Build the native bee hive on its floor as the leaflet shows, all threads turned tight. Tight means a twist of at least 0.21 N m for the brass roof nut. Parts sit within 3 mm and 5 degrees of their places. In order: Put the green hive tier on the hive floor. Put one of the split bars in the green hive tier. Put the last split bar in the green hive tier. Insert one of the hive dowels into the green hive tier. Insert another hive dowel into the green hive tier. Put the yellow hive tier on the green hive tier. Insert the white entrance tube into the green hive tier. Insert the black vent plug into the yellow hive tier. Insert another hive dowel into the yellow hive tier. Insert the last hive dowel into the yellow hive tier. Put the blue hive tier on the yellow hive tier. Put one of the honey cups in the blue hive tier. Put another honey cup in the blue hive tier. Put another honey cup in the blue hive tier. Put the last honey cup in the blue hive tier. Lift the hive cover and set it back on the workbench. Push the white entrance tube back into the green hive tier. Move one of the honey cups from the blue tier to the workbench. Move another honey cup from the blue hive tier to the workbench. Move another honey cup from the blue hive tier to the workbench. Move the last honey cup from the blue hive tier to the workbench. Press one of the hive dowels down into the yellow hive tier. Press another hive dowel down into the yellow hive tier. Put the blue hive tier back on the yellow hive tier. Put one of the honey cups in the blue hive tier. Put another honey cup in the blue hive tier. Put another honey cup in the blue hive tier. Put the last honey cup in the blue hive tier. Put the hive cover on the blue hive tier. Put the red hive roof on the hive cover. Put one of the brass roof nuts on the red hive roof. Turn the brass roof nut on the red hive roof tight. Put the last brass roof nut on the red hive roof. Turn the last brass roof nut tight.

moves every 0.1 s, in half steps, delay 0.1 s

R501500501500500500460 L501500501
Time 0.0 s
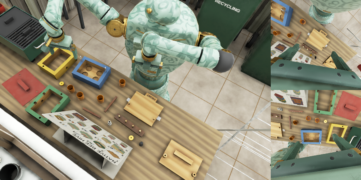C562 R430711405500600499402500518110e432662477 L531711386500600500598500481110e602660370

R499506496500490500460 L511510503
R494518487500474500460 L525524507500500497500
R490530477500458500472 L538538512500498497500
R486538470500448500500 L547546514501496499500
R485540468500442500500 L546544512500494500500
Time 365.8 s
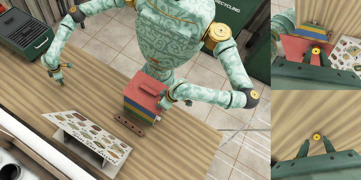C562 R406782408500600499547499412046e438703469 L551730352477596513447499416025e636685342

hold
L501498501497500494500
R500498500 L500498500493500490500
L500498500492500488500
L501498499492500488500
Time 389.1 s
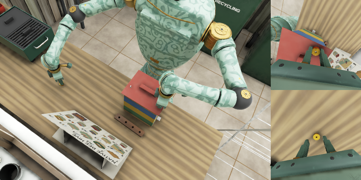C562 R406782408500600499547499412046e438702468 L552731352499600500468499405025e624679339

L501500501500526500500
L501500501500574500492
L501500501500610500500
L501500501500622500500
L501500501500624500500
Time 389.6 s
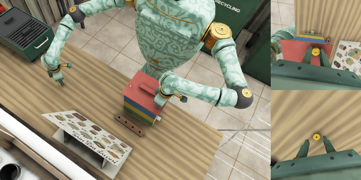C562 R406782407500600499547499412046e438702468 L552731352499600500430499429025e624677338

L501500501499624501500
L501500501499624501500
L501500501499624501500
L501500501499624501500
L501500501499624501500
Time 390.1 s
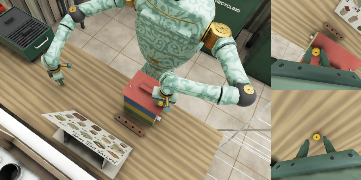C562 R406782408500600499547499412046e438702468 L552731352499600500405499532025e624671338

L503500500499624501500
L503500500499624501500e500472503
L503500500499624501500
L503500500499624501500
L503500500499624499500
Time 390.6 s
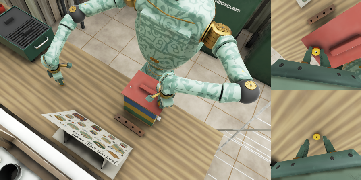C562 R406782408500600499547499412046e438702468 L552731352499600500487500599025e623665339

L503500500497624500500
L503500500499624501500
L503498500499624501500
L501498499499624501500
L501498499499624501500
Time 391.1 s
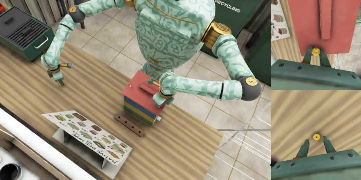C562 R406782408500600499547499412046e438702468 L552732352499600501583500556025e622660340

L500498500499624501500
L500498500499624501500
L500500500497626503500
L500500500497626503500
L500498500499598501500
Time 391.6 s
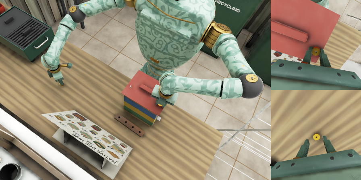C562 R406782407500600499547499412046e438702468 L552732352500600500586500450025e621656340

L500498500500550500500
hold
hold
hold
L500498500500500500512
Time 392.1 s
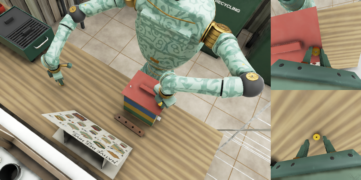C562 R406782408500600499547499412046e438702468 L552732352499600500556500417025e621655341

hold
hold
L501500501
L501500501500474500500
L501500501500430500500
L500500500500396500500
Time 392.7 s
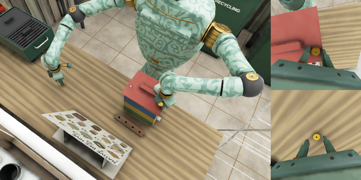C562 R406782408500600499547499412046e438702468 L552732352499600500561500421037e621655341

L500500500500384500500e501506499
L500500500500382500500
L501498501500382500500
L501498501501382501500
L501500501501382501500
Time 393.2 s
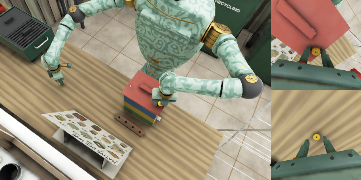C562 R406782408500600499547499412046e438702468 L552732352500600500600500509037e621658340

L503500500501382499500
L500500500501384499500
L500498500500384500500
L501500501500382500500
L501500501500382500500
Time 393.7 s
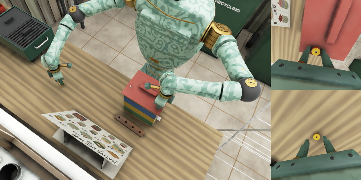C562 R406782408500600499547499412046e438702468 L552732352499600500542500591037e622663339

L501500501500382500500
L500500500500382500500
L500498500500384500500
L501500501500384500500e501512499
L501500501500382500500
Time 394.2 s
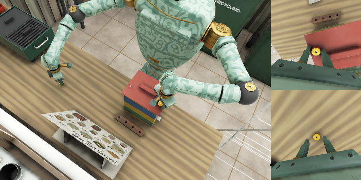C562 R406782408500600499547499412046e438702468 L552731352499600500441499581037e623668339

L501500501500382500500
L500498500500382500500
L501500501501382499500
L501500501503384500500
L501500501500384500500
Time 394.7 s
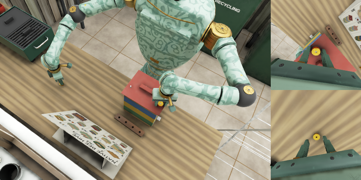C562 R406782408500600499547499412046e438702468 L552732352499600500401499488037e624673338

L500498500500382500500
L499498501500382500500
L500500500500382500500
L501500501500408500500
L501500501500454500500
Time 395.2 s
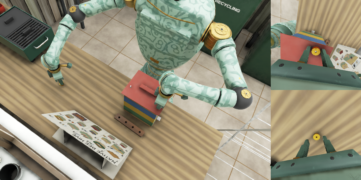C562 R406782408500600499547499412046e438702468 L552731352499600499462499408037e624680338

L501500501500488500500
hold
hold
L500498500500500500482
hold
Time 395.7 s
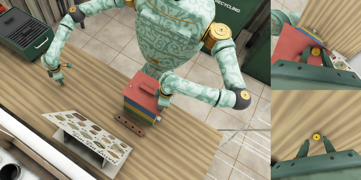C562 R406782408500600499547499412046e438702468 L552732352499600499481499402036e624681339

hold
hold
L501498501500526500492e500486500
L501498501500572500500
L501498501500608500500
L501498501500620500500
